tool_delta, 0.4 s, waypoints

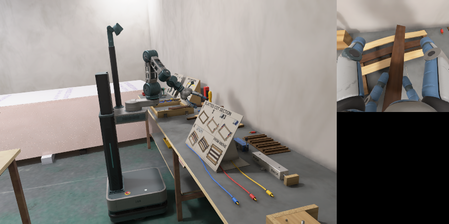R 196 431 1877, 71 71 3, -43 47 -77, 118, tips 0 -93 157, 93 0 158, 0 44 159, -27 0 158. Base. Camera 597, -2 25 97, 100 7 0

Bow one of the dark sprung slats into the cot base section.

R414452456523470460486t500500500i500500500m500483495r510500496
